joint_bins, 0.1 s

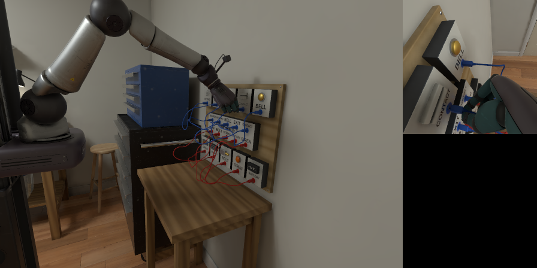R joints 38 45 55 78 105 -54 -32, 729 -99 371, 69 27 -67, 0 -93 -38, 0, tips 14 38 124, 16 54 126, 7 44 69, -10 41 61, -21 40 55. Torso joints 729. Base. Camera 200 -785 456, 46 86 -23, 89 -46 4

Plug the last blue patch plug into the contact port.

127 129 128 126 128 127 127 0 129 129 128 128 127 127 128 128 127 128 128 128 128 128 128 128 128 128 128
